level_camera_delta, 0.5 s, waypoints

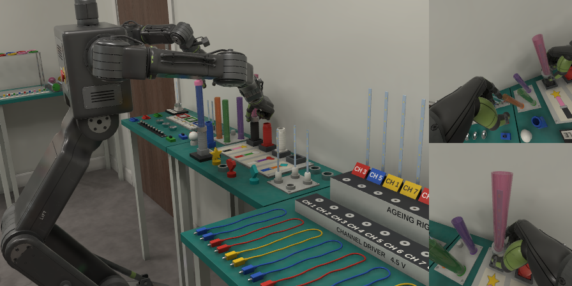R 121 491 1805, -30 82 49, 85 1 52, 19, tips 15 23 124, 15 71 126, 6 43 74, -10 40 66, -21 39 60. L -41 368 1876, 0 100 0, -71 -1 -70, 20, tips 15 -22 124, 15 -72 125, 6 -43 74, -10 -40 66, -21 -39 59. Base. Camera 1352, -2 31 95, 100 6 0

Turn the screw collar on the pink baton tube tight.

R498500499500565500483t502515496i502486496m500500494r500500494l502500495 L500500500500500500501t500500500i500501500m500500500r500500500l500501500 B500500500
